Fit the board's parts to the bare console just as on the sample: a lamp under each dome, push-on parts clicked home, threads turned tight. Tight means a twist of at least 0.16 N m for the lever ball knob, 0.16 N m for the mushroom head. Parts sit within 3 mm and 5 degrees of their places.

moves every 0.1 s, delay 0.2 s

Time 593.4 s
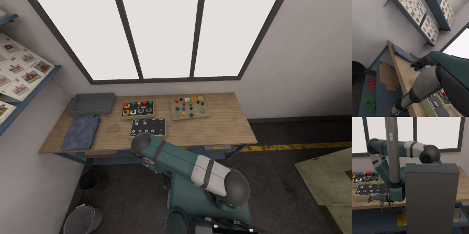C556 R454721291456588518422452540096t515488623i521606624m504606625e468608289

hold
B505500504
B517500513
B534501526
B548502537
B555502542
R499500500 B554502540
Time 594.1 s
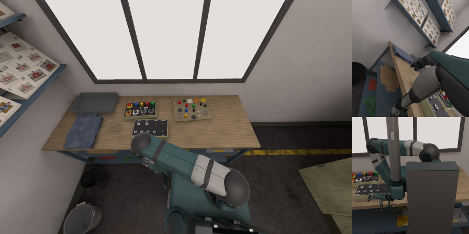C556 R454721291456588518422452540096t515488623i521606624m504606625e468608289

B547502536
R500500498 B534501527
B517500512
R501500499
hold
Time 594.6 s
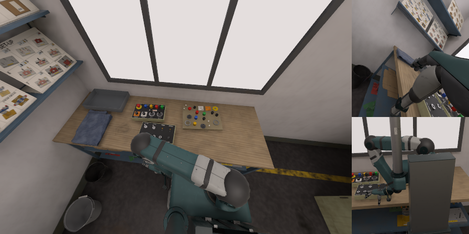C556 R454721290456588517422452540096t515488623i521606624m504606625e468608287

hold
hold
hold
hold
R500499499
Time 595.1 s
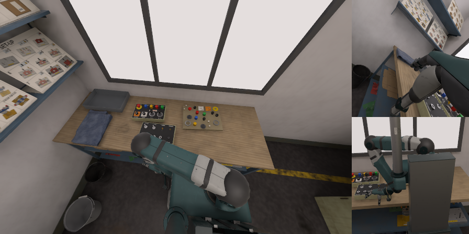C556 R454721290456588518422452540096t515488623i521606624m504606625e468608288

hold
hold
hold
hold
Ri501500500
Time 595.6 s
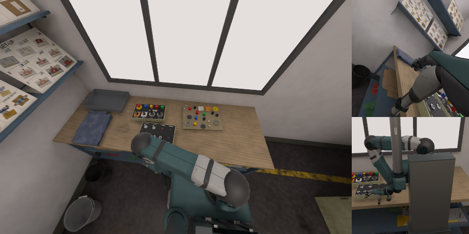C556 R454721291456588518422452540096t515488623i521606624m504606625e468608289

Rm501500500
Ri502500500m502500500
Rm502500500
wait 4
R497495504500501499500t500509501i501488501m500491500
R494490510500502499500t500511501i501485501m500488500
R490489520499504498500t500514501i500487500m500488500
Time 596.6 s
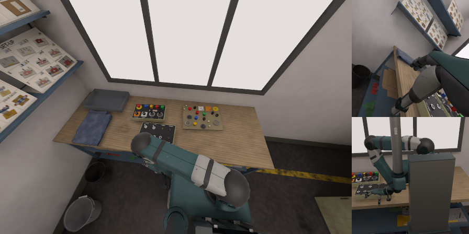C556 R454721291456588518422452540096t515488623i523606624m506606625e468608289

R487491531499506497500t500511500i500496500m500488500
R487488543499508497500t500505500i500496500m500495500
R491483550498510496500t500504500m500495500
R496479554498511496500t500504500m500499500
R500478555498511496500t500514500i499494500m500494499
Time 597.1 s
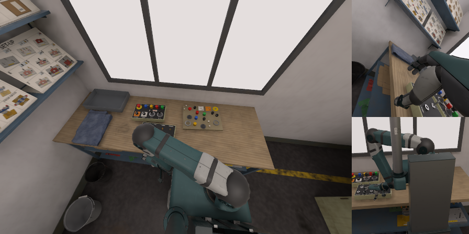C556 R449715306461590520424456549069t515505624i524589625m506589625e475592297

R504478556498511496500t500505500i500497500m500497500
R508479555498511496500t500497500i500501500m501500500
R512479555497511496500m500502500
R515479554497511497500t500495500i500502500
R519479553497511497500
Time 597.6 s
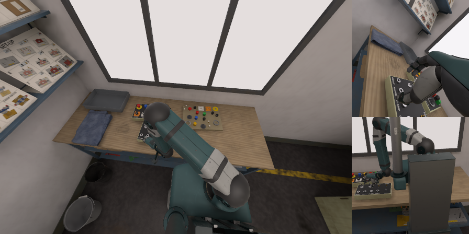C556 R450705331471593523432463563058t515512625i524585625m506585625e486579305

R521479552497511497500
R524479551497510496500
R527480550497510497500
R530481549497510497500
R532481548497510497500
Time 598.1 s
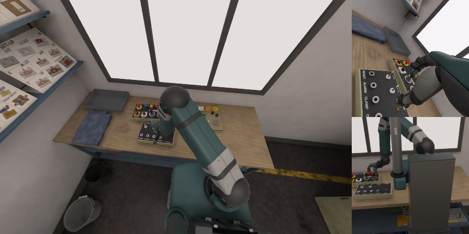C556 R461694360482596521445472579065t515507625i524587625m506587625e503565311

R534480546497510497500
R536480544496510498500
R538480543496510498500
R540481541496510498500
R542482540497510498500
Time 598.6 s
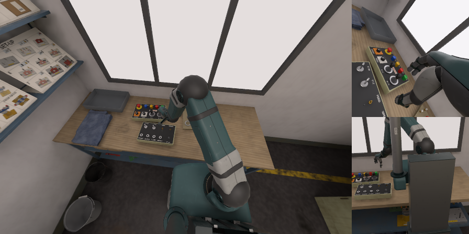C556 R475685381489598518457479588065t515507625i524587625m506587625e514560314

R544482538497509498500
R546482535496509498500
R547481533496509498500
R548482532496509498500
R550482531496509498500
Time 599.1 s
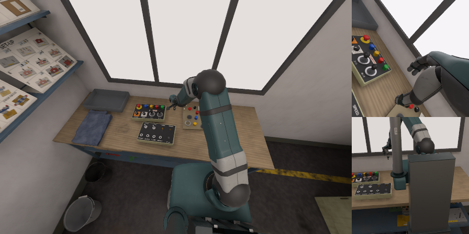C556 R497675401495599512473487595065t515507625i524587625m506587625e526557316

R551483528496509499500
R551483526496509499500
R549484522496509499500
R545486519496508499500
R537488514497506499500
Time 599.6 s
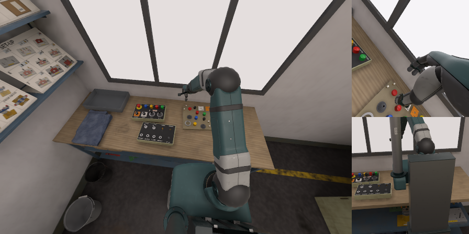C556 R524665417499600504490496599065t515507625i524587625m506587625e539557319

R528491510498504499500
R516495505
R507498502500501500500
hold
hold
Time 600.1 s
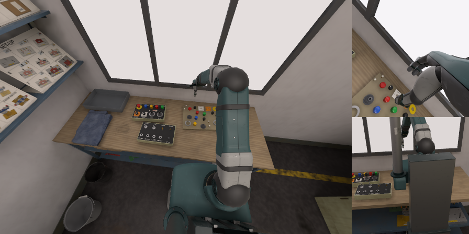C556 R538661422500600500498500600065t515507625i524587625m506587625e544558320

R500501500
R500503500
R500506500e500506500
R500510500e500510499
R500514500e500515499
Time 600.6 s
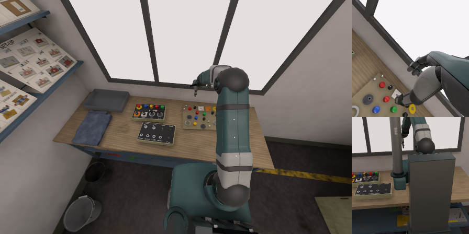C556 R539661422500600500499500600065t515507625i524587625m506587625e544559320

R500517500e500518500
R500521500e500521500
R500525500e500523501
R500527500e500524502
R500524500e500523501
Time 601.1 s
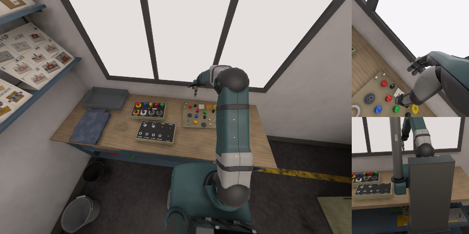C556 R539661422500600500499500600065t515507625i524587625m506587625e544558320

R500522500e500522500
R500521500e500522500
R500522500e500522500
R500522500e500522500
R500521500e500521500
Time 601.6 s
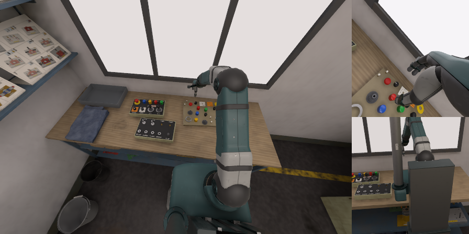C556 R539663422500600500499500600065t515507625i524587625m506587625e544558321

R501519500e500520499
R501521500e500521500
R500521500e500521500
R500521500e500521500
R500520500e500521499
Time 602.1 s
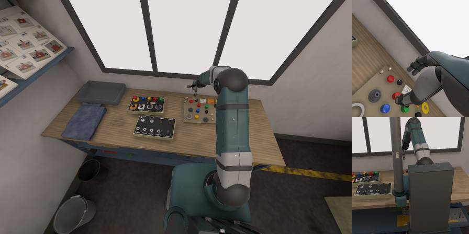C556 R539663422500600500499500600065t515507625i524587625m506587625e544559321

R500522500e500522500
R500521500e500521500
R500520500e500520500
R500519500e500520499
R500521500e500521500
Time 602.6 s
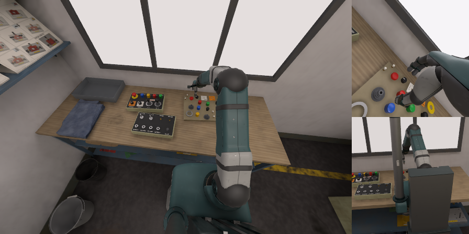C556 R539663422500600500499500600065t515507625i524587625m506587625e544559321

R500521500e500521500
R500522500e500521500
R500521500e500521500
R500520500e500520499
R500520500e500521500
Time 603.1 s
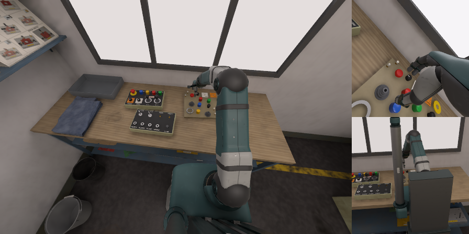C556 R539663422500600500499500600065t515507625i524587625m506587625e544559321

R500522499e500521500
R501521500e500521500
R501520500e500521500
R500520500e500521499
R500521500e500521499
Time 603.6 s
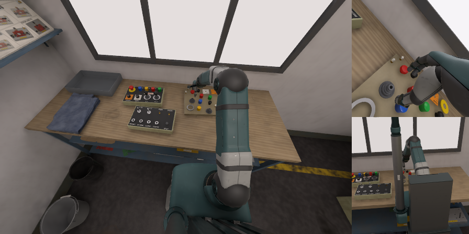C556 R539663422500600500499500600065t515507625i524587625m506587625e544559321

R500520500e500521499
R500517500e500519498
R500512500e500515498
R500508500e500509499
hold
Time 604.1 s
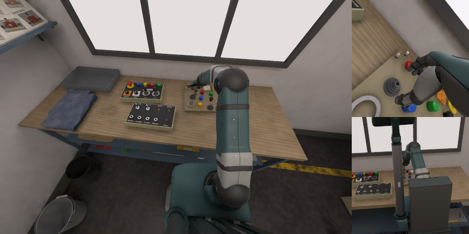C556 R539661422500600500499500600065t515507625i524587625m506587625e544558320

hold
hold
hold
R497513501t500505500i500495500m500495500
R494525502500499500500
R495530502i500495500m500495500
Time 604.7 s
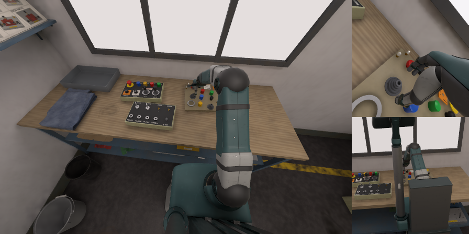C556 R539661422500600500499500600065t515507625i524586625m506587625e544560321

R498525501t500504500i500495500m500495500
R500516500t500504500i500495500m500495500
R500508500t500504500i500495500m500495500
Rt500504500i500495500m500496500
R500501500t500504500i500495500m500496500
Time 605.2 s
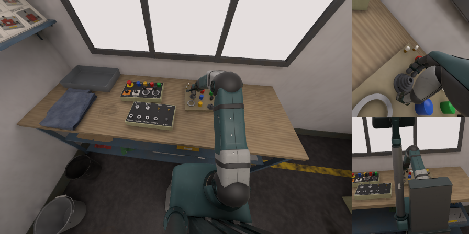C556 R537673423500600500498500600051t515513625i524579625m506579625e543565325

Rt500504500i500495500m500496500
Rt500504500i500495500m500496500
Rt500505500i500495500m500496500
Rt500501500i500494500m500496501
Rt500501500i500499500m501500500
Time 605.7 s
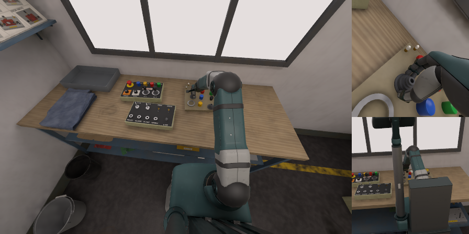C556 R537673423500600500498500600039t515518625i524572626m506573625e543566325

Rt500509498i500497499m500497499
Rt501518496i499494498m500495497
Rt502522495i499491498m500491497
R499499500i499490498
R496492499500499500500i499489497m500489496
R491485497500498500500
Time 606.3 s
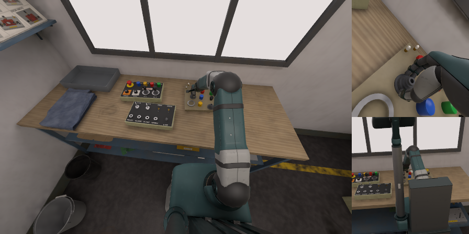C556 R537673423500600500498500600035t515521624i524570626m507572625e543565325

R479481493500496500500
R466482489500494500500
R452485485499492500500
R443486483499490500500
R438487482500489500500
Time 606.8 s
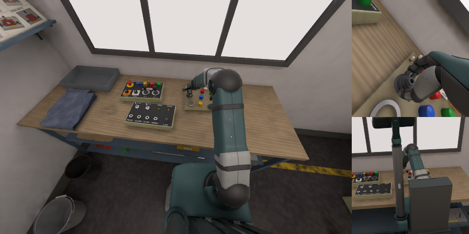C556 R526666419500600500491500600035t515521624i525570625m507572625e540561321

R437487481500489500500
R437487480500489500500
R436488480500489500500
R436487481500489500500
R437487481500489500500
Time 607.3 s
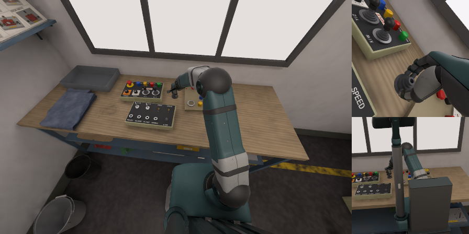C556 R492659409500600500469500595035t515521624i525570625m507572625e526555314

R437487480500489500500t504520495i498489497
R437487480500490501500
R437488480500490501500
R437488480500490500500
R437487480500489500500
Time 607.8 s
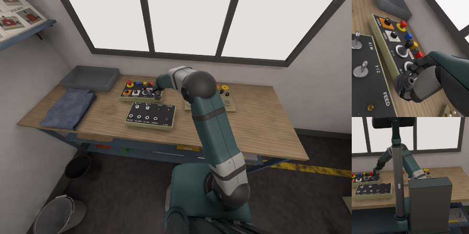C556 R463652401500600500453500589035t516521624i524570625m507572625e516554310

R438487481500490500500
R444491482500491500500
R453497485500493501500
R468506489500496501500t501519495
R481511493500498501500
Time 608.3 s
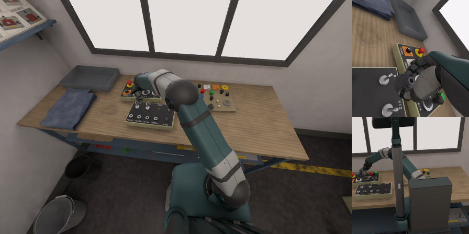C556 R433647392501600500438501579035t517521624i524570625m507572625e504559307

R492509497500499500500
R497504499
hold
hold
R501503500500501501500
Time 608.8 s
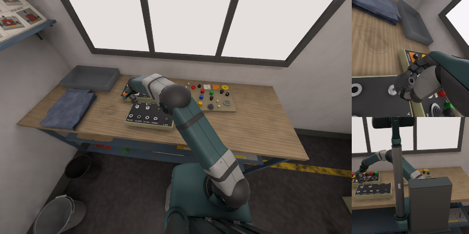C556 R426650390500600500436500577035t516521624i524570625m507572625e500564307

R501506501499502501500
R501508501
R501508500
R501508499
R501509500
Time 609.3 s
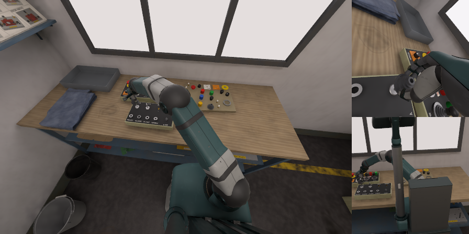C556 R426653390499600499437501578035t516521624i524570625m507572625e499565308

R500516500
R500523500
R500527500
R500527500
R500516500
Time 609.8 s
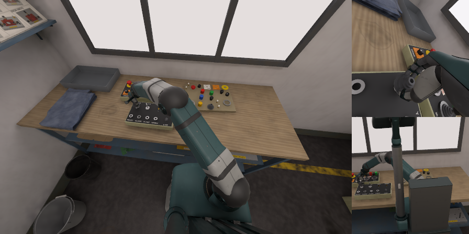C556 R426661390499600499437500578035t516521624i524570625m507572625e498567309

Rt501520495m499490497
R501503499
hold
Rt500515497i499494499m500495499
Rt500505500i500498500m500498500
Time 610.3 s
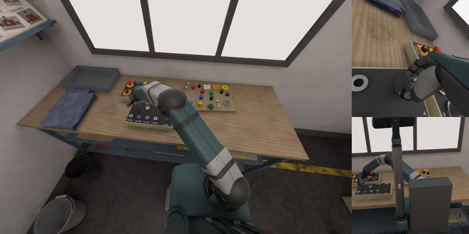C556 R426666390499600500437500578031t516522624i524568625m506569624e497571311

R501500500t500499500i500501500m500501500
R501492500t501497500i500503500m500503500
R502481500t501495500i500505500m500505500
R507468500500501500500t500484500i500518500m500517501
R516462500500502500500t499488500i500516500m500514501
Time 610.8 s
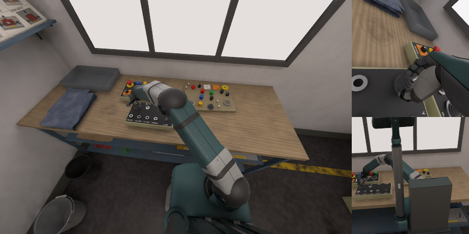C556 R426664390499600499437500578036t516519624i524570625m506571624e497570310

R536469501500505500500
R555481502500507500500
R567493503500509500500
R569500503500510499500
R570504503499510499500m500501500
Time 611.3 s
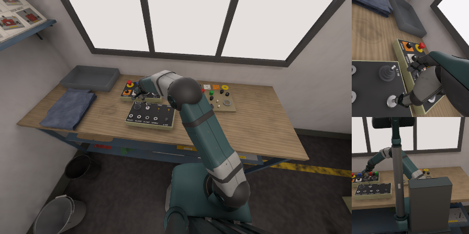C556 R443650390499600500444499583064t515507624i524587625m506586625e506556306

R571505503499511499500
R571505504500511499500
R571505504500511499500
R571505504500512499500
R571505504500513500500
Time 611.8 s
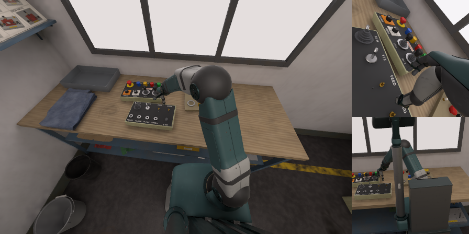C556 R479652391499600500460500592065t515507624i524587625m506587625e521546303

R571505504500513500500
R572505503500513499500
R572504503500513499500
R572505503500513499500
R572505504500513499500
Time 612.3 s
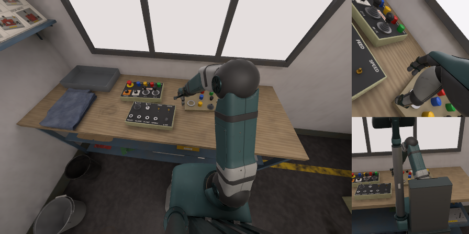C556 R514655392499600500482500598065t515507624i524587625m506587625e534542302

R572505503500514499500
R572504503500514499500
R571505503500513499500
R563507503500512499500
R552510502500510500500
